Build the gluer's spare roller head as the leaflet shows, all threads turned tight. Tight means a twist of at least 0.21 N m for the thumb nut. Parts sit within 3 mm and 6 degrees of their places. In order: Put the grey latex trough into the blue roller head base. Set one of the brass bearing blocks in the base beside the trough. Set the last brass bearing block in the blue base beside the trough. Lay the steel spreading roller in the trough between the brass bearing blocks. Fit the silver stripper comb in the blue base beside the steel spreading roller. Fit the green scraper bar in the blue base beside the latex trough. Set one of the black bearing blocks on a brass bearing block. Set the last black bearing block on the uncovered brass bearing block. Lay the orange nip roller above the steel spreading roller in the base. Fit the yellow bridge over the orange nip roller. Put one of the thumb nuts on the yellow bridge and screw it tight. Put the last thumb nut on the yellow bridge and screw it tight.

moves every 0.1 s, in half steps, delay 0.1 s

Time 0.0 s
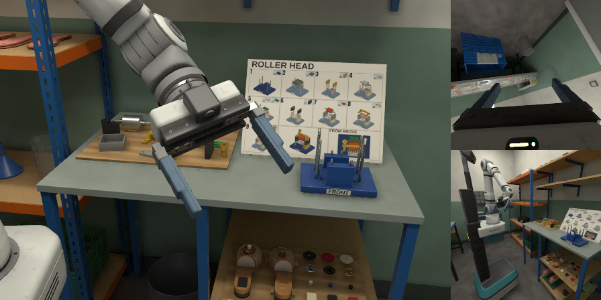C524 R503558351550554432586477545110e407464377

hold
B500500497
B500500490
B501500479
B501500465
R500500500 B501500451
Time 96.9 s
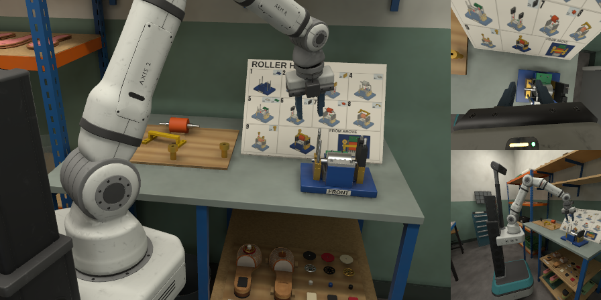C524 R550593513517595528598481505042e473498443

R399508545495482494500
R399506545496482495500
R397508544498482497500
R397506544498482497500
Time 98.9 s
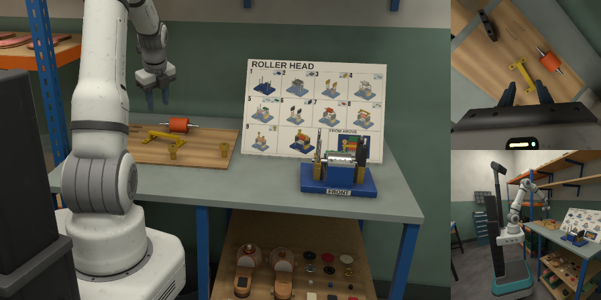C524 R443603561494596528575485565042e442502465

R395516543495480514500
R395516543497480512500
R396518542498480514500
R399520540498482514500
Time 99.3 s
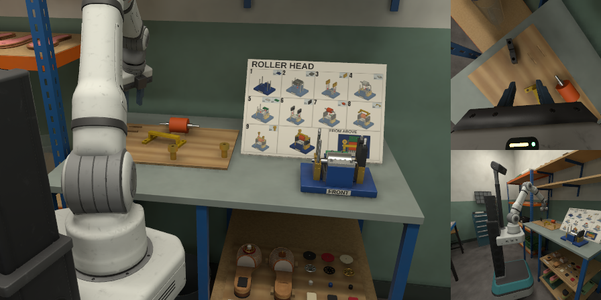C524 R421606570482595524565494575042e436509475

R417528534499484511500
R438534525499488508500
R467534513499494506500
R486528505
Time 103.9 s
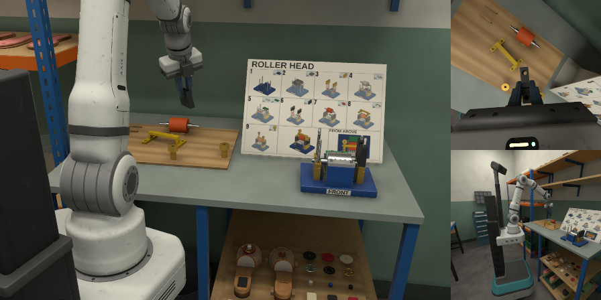C524 R476589543508595531589479542015e449494444

R605486449499522498500
R605486449499522498500
R605486449499522498500
R604488448500522500500
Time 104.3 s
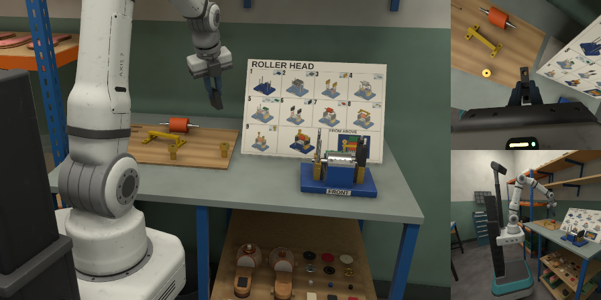C524 R497586533513595529594479528015e453493439

R605488449501522502500
R605492449502522503500
R605494449504520505500
R603498451503520508500
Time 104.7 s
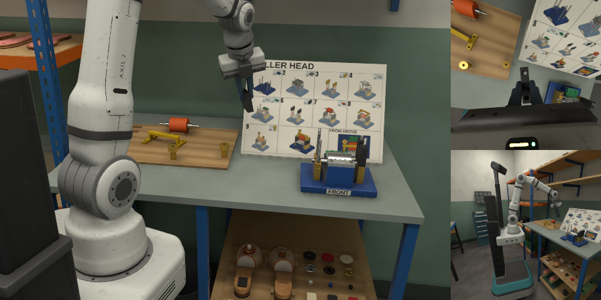C524 R519584522514595529597481513015e458493437

R603498451505520509500
R602502452506520511500
R601502450507520512500
R601504450508520514500
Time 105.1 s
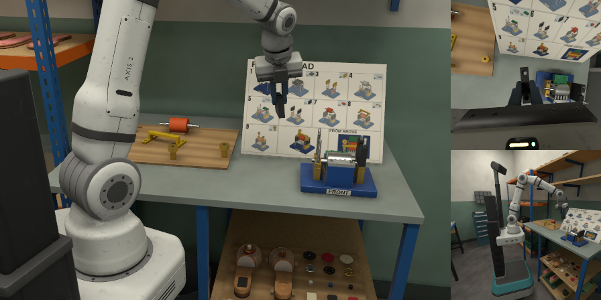C524 R540585511511595531599489498015e467495438

R599504451508520514500
R588508457506516511500
R572514465505514509500
R544522479502508506500
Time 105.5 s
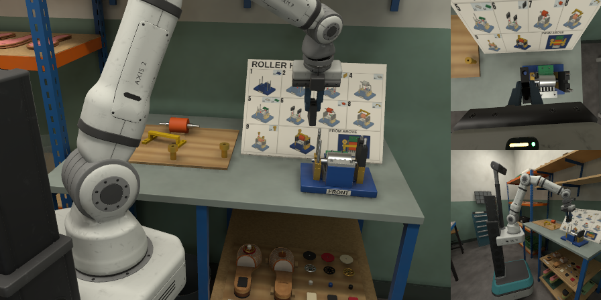C524 R558586502506594534599499486015e479499438

R520524490
R503516498500500500500
hold
hold
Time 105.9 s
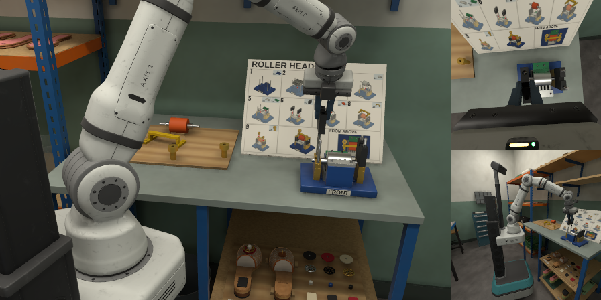C524 R560590500505594535599500484015e481500439

hold
R500506500500502500500
R501512502
R501516502
R500512500
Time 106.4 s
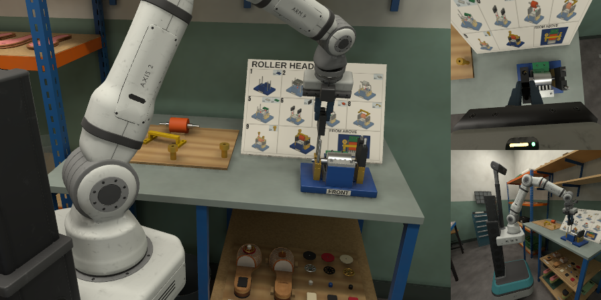C524 R560592501506594535599500484015e482501439

R499510498
hold
hold
R498508501
R497506502
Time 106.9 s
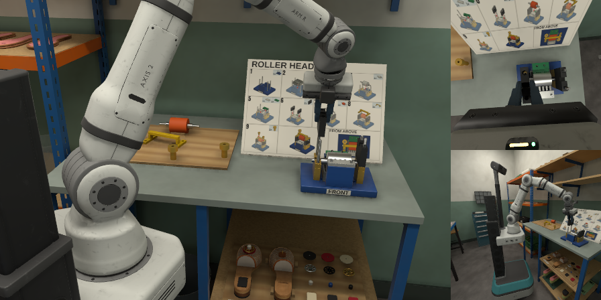C524 R560592501506593536599500483015e482501439

R496506501
R494506499
R496506495
R499506496
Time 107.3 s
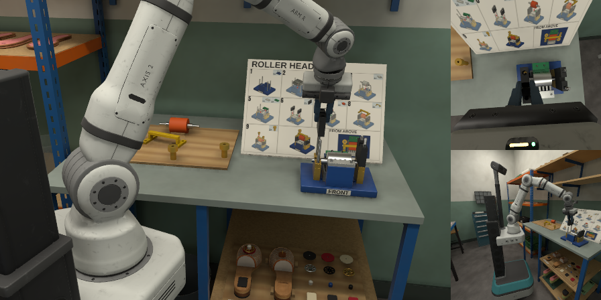C524 R560592501507593535599499483015e481500439

R503506498
R506500501
R502500503
R502500506
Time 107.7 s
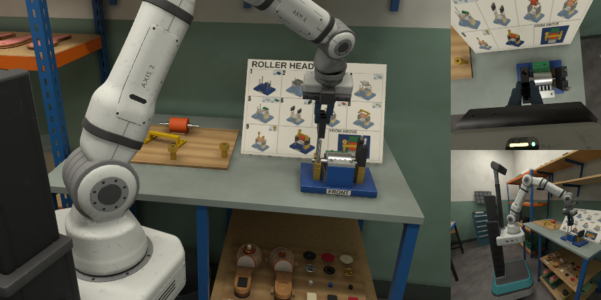C524 R560593500505594534599500484015e483501439

R499500506
R496500505
R498502504502500499500
R498502501
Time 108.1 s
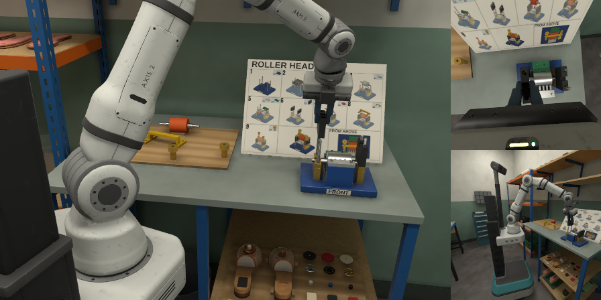C524 R560593500506594534599500483015e482501439

hold
hold
hold
R500512500
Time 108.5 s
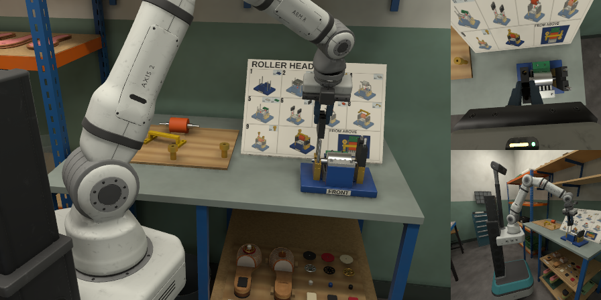C524 R560593500506594534599500484015e482501439

R500524500
R500538500
R500544500
R500548500
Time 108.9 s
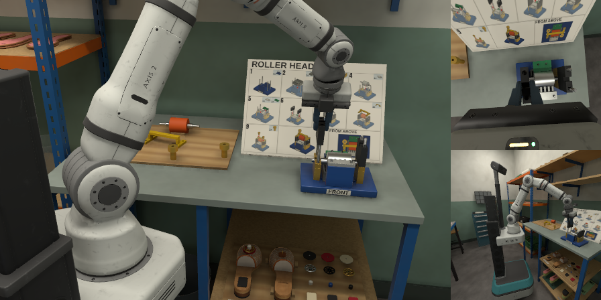C524 R560599500506594534599500484015e484502440

R500548500
R500542500
R500532500
R498524501
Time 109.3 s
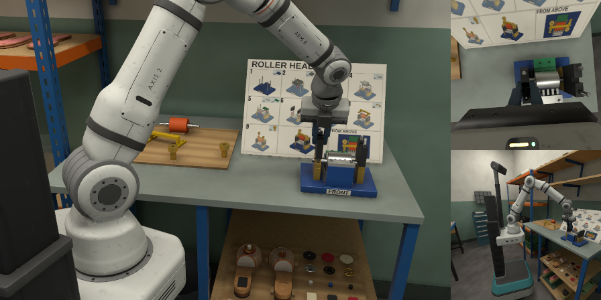C524 R560609500506594534599500484015e488504442

R500516500
R500508500
hold
hold
R500500500
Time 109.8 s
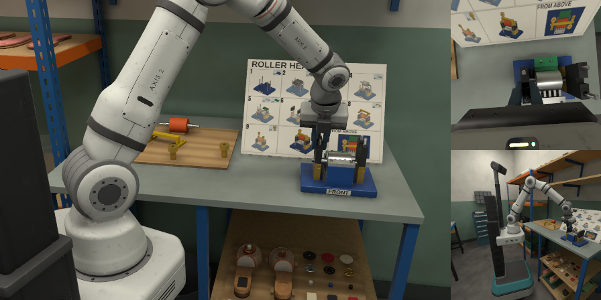C524 R560611501506594534599500484015e488505443

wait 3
R500500500500500500510
R500500500500500500509
hold
hold
R500492500
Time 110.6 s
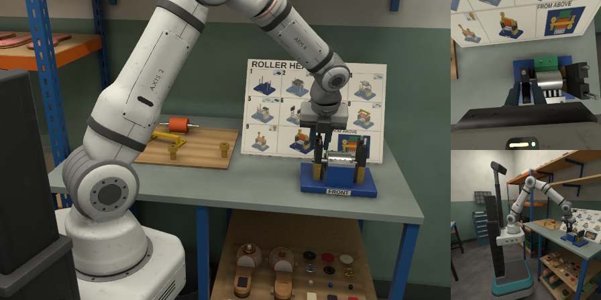C524 R560611501506594534599500484024e488505443

R500472500
R500448500
R500424500
R492418506499500498540
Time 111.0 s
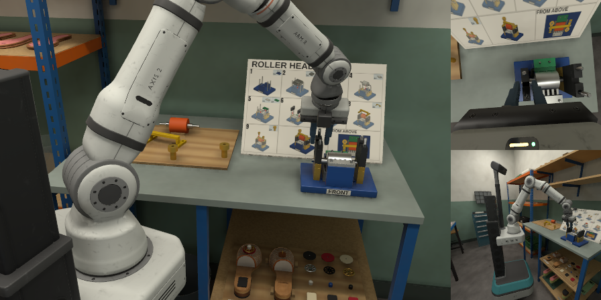C524 R560604501506594534599500484024e485502441

R473430524498500497540
R449454542495500494540
R430482559494502489540
R420502567493502488540
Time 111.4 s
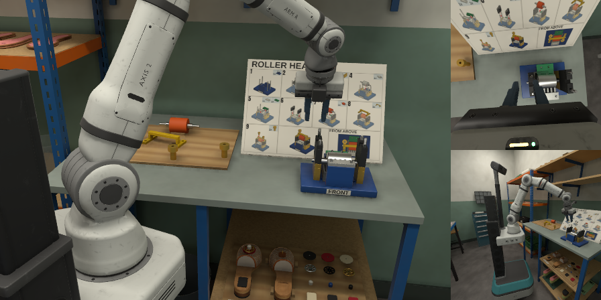C524 R555591505508594533599497483034e478499440

R415512570494502489540
R415512570495502491532
R414510572497500492500
R414508572
